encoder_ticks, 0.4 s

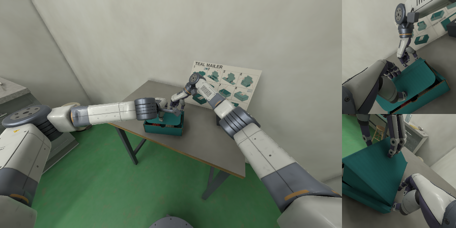R joints 74 5 -52 31 87 -84 -61, 676 -39 859, -16 2 -99, 13 99 0, 21, tips 15 22 124, 15 73 126, 6 43 75, -10 41 66, -21 39 60. L joints 82 33 -87 116 33 -76 77, 570 37 932, 26 -5 -96, -95 19 -26, 52, tips 14 -13 124, 21 -80 125, 4 -80 125, -12 -81 121, -28 -82 109. Torso joints 625. Base. Head 0 43. Camera 132 0 1342, 73 0 -68, -1 -100 0
2888,2105,1461,2400,3038,1097,1352,21,15,22,124,15,73,126,6,43,75,-10,41,66,-21,39,60,2978,2428,1061,3367,2423,1181,2919,52,14,-13,124,21,-80,125,4,-80,125,-12,-81,121,-28,-82,109,625,0,0,2048,2044,2539

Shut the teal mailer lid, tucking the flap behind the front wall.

2889,2103,1461,2396,3038,1097,1350,22,16,21,125,15,73,126,6,43,75,-10,41,66,-21,39,60,2976,2420,1043,3340,2413,1206,2922,37,17,-17,124,21,-80,125,4,-80,125,-12,-81,121,-28,-82,109,625,0,0,2048,2044,2539
